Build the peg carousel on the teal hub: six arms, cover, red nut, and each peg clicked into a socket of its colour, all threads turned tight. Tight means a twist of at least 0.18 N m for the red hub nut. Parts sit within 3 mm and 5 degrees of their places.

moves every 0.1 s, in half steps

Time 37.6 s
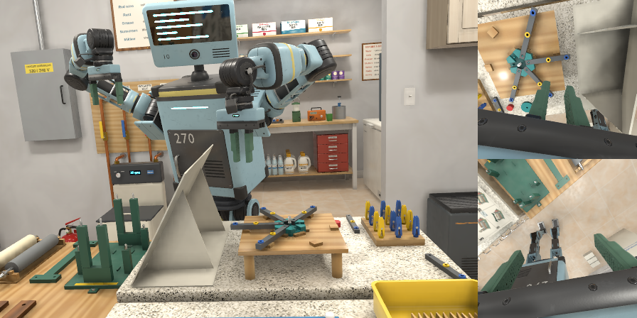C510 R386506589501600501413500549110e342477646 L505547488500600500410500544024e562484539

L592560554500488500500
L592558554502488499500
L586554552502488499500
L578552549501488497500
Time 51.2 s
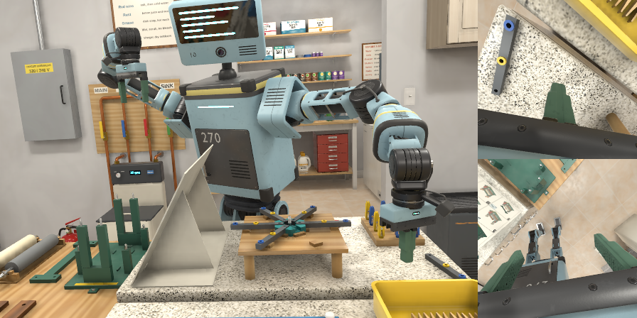C510 R410506593500600501420500560110e372477655 L590600449500600500404500471000e593514521

B494520486
B496513491
hold
hold
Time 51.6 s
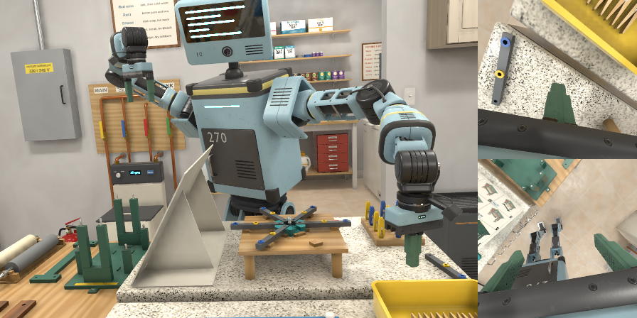C510 R414506593500600501422500562110e379477657 L591600445500600500404500473000e596514516

L496496502
hold
hold
hold
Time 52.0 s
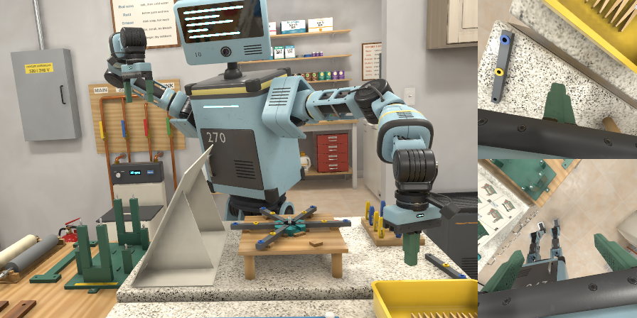C510 R413506593501600500422500562110e379477657 L591600446500600500404500473000e596514516

hold
hold
L524498513500504500532
L552498526500510500500
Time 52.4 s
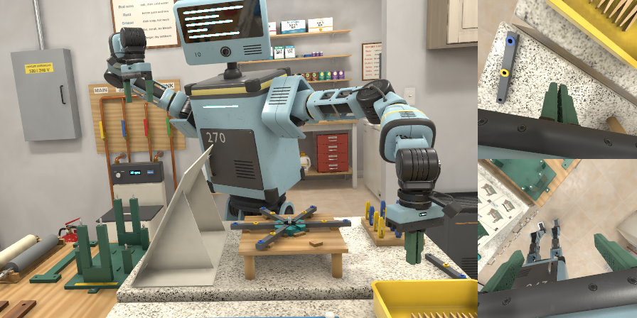C510 R413506593501600501422500562110e379477657 L594600448500600500403501475010e597515518

L579498540500514500500
L591500548500518500500
L579510545500514500500e558582563
L557514531500510500500e529556537
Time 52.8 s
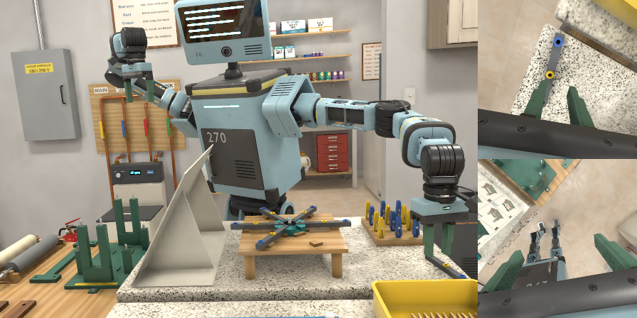C510 R413506594501600500422500562110e379477657 L611600456500600500401500486032e612528531

L532508516501506497500
hold
hold
hold
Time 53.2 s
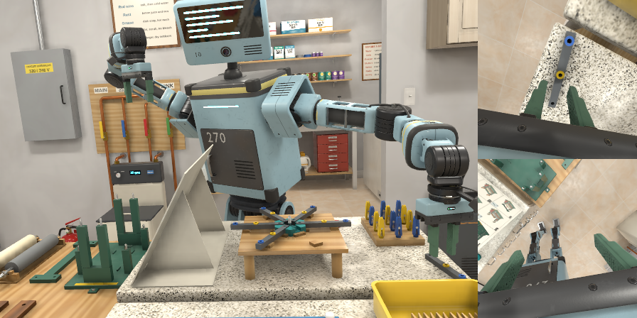C510 R413506593501600500422500562110e379477657 L613601457501600500401501488032e613531533

L498516501
L497530499
L496534497
L497530499500500500468
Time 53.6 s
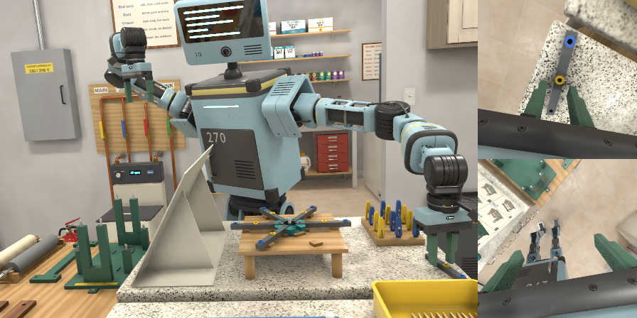C510 R413506593501600500422500562110e379477657 L613607457501600500401501488032e612529531

L500518500
L502508499
hold
L500498500
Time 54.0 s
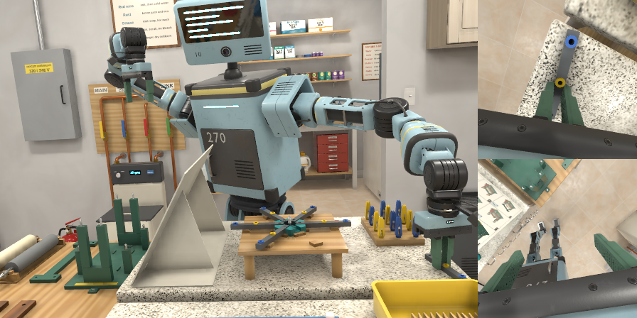C510 R413506593501600500422500562110e379477657 L613608457501600500401501488013e611527530

L500478500
L498452501
L495424503
L487406506500498500500
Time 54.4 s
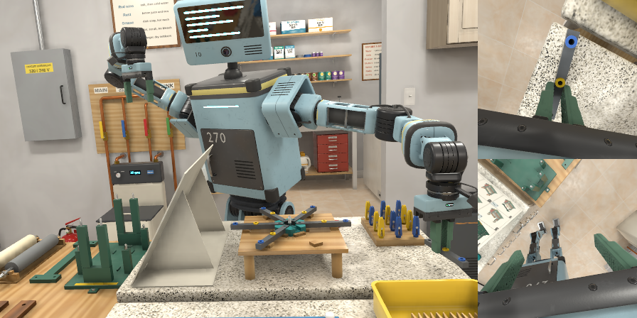C510 R413506593501600500422500562110e379477657 L612596457500600500401500487013e613532534

L455412508502492499500
L420434509502488499500
L398458508502488499500
L388476511502488499500
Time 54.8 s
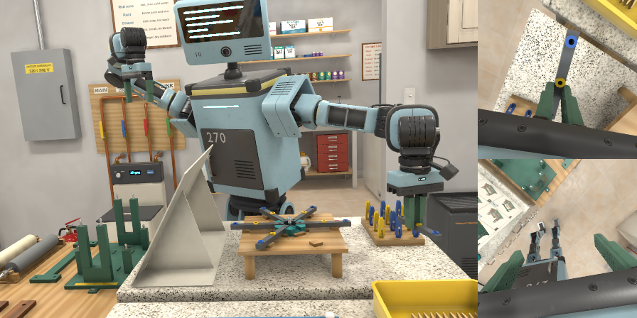C510 R413506593501600501422500562110e379477657 L594583459501600500402502479013e614532534

L383484511502486499500
L383486511503486496500
L384486512504488494500
L384486512504488494500
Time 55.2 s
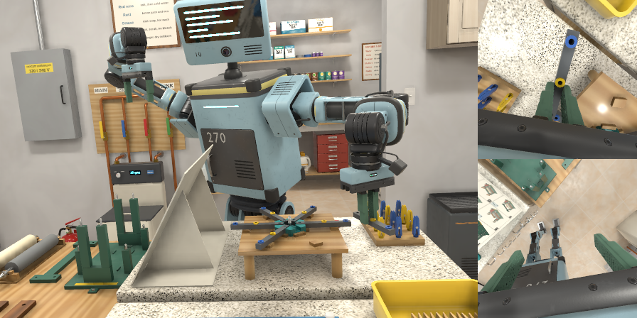C510 R413506593500600501422500562110e379477657 L569580462506600502405506470013e609522527

L382488513502486495500e441428450
L382488513502486495500e431436448
L387494513504488494500
L394500510502490495500
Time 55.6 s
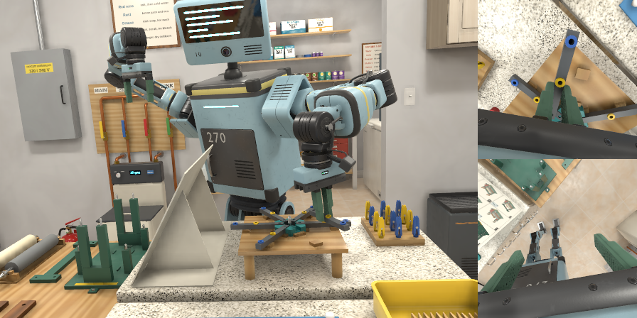C510 R413506593500600501422500562110e379477657 L545579465511599505409512460013e595507517

L426516506501492497500
L458528504500494500500
L484522503
hold
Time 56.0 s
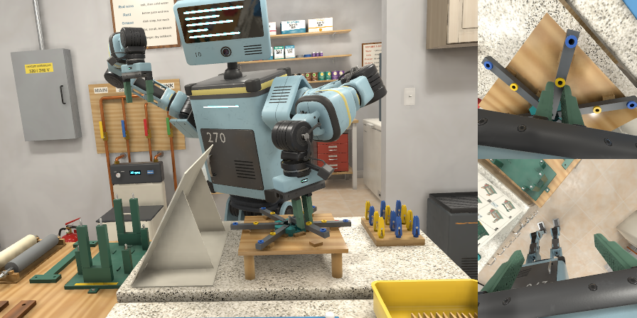C510 R413506593500600501422500562110e379477657 L537583466511599505410513457013e585503512

hold
hold
L499510498
L501518497502498499500
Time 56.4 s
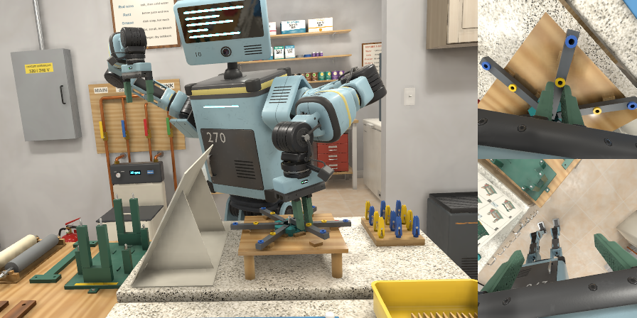C510 R413506593501600500422500562110e379477657 L537584466511599505411512457013e585503512

L501516497
L499510498
hold
L500502500498500501500
